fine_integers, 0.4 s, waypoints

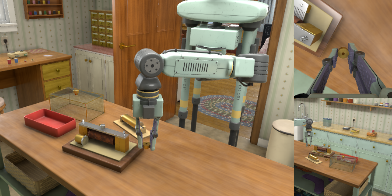R 775 -43 921, 0 0 -100, -51 86 0, 23. Base. Camera 1394 254 1331, -84 -41 -36, -44 90 2
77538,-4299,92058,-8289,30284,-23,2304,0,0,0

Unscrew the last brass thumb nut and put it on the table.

77467,-3297,86786,6,31408,-30,1552,1,0,0
